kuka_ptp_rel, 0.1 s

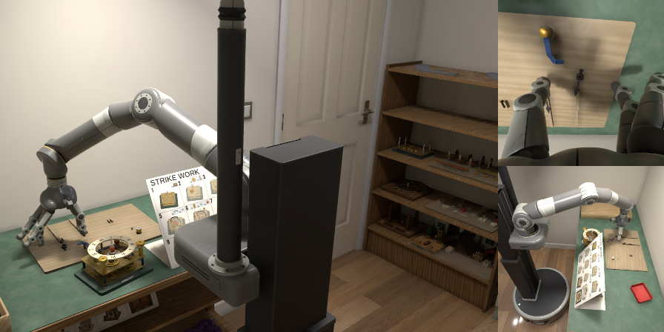R joints -5 66 31 65 -51 67 -69, 712 263 68, 1 2 -100, 2 100 2, 118, tips 0 -72 183, 30 120 161, 0 69 184, -30 123 159. Torso joints 850. Base. Camera -746 699 842, 71 -61 -35, -65 -76 3

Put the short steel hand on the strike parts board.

GRIP(152.3)
SET_thumb({thumb_x 0.0, thumb_y -4.8, thumb_z -1.9})
SET_middle({middle_x 0.0, middle_y 1.7, middle_z -0.2})
SET_ring({ring_x 0.0, ring_y 1.3, ring_z -0.1})
